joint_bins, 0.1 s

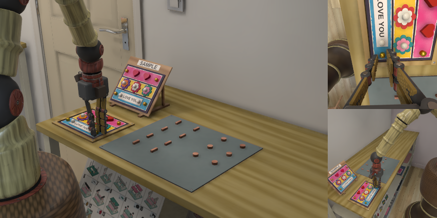R joints -59 27 35 84 0 33 123, 331 510 25, 0 1 -100, 89 45 1, 21. Torso joints 255. Base. Camera 83 -966 716, 29 87 -39, 95 -32 -3

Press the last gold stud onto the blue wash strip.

128 124 126 130 128 133 128 118 128 128 128 128
